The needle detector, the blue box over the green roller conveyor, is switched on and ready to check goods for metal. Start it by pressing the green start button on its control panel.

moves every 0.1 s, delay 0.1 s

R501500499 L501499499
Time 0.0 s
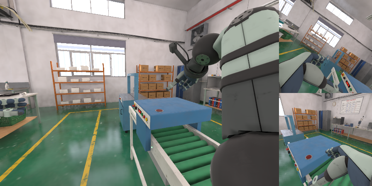C509 R534516359454569556574495567080t513490603i518589604m503590605r489590602e525526267 L419524316570504572571509430080t513510603i518411604m503411605r489410602e378565219

Rt506503501i500503499m500501500
Rt531522501i501508497m500508499r500503499
Rt549548489i503521488m500519496r499511496 L502499499
Rt544570472i504527481m500530487r497524487
Rt511576460i504523481m500529483r496526483
Rt489555468i502514486m500516489
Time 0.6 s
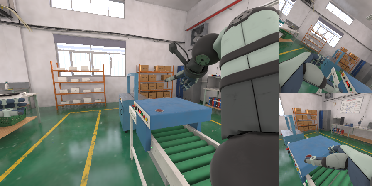C509 R534516359454569556574495567057t567543588i521612591m503614598r488607595e525526267 L419523316570504572571509430080t513510603i518411604m503411605r489410602e378565219

Ri501503497m501508493r499507493
Rt492509495i499499501
Rt495496504i494479516m500481512r500491508
Rt492483510i492451523m499436513r502457517
Rt483471509i494433517m501415484r504424498
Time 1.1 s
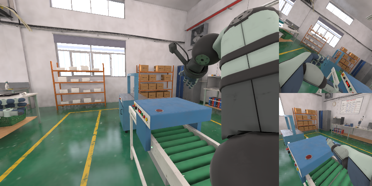C509 R534516359454569556574495567017t550582568i519608594m504616596r486614589e525526267 L419523316570504572571509430080t513510603i518411604m503411605r489410602e378565219

Rt475463501i497446506m502435464r506427466
R502499499t475468495i500468498m502471465r505457457
Rt484481494
Rt492491497i500495499m500498494
Rt496496498i500496499m500499495r500500495
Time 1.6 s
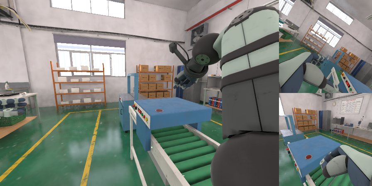C509 R534516359454569556574495567000t520541569i514544606m505537567r492534559e525526267 L419523316570504572571509430080t513510603i518411604m503411605r489410602e378565219

R501500500t498497499i500496499
R499501503500498499500
R495502508501496496500
R491504513502494493500
R487505518502492491500e497504508
